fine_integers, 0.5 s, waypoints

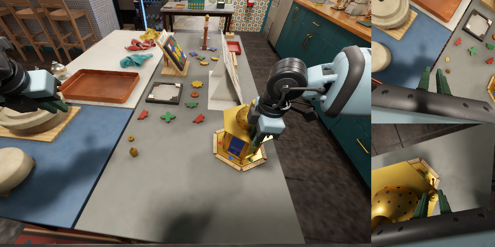R 465 -216 171, 0 -1 -100, -99 14 0, 23. L 479 335 286, 42 7 -90, 19 -98 1, 16. Base. Head 0 47. Camera 173 0 555, 68 0 -73, 0 -100 0
46523,-21581,17060,20536,-23738,86,2333,47911,33499,28617,-30205,-3007,-6798,1633,0,0,0,-8,8220

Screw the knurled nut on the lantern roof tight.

46437,-21489,17061,20300,-24008,-7,3417,47872,33514,28631,-30206,-3007,-6803,1633,5,0,0,-6,8215
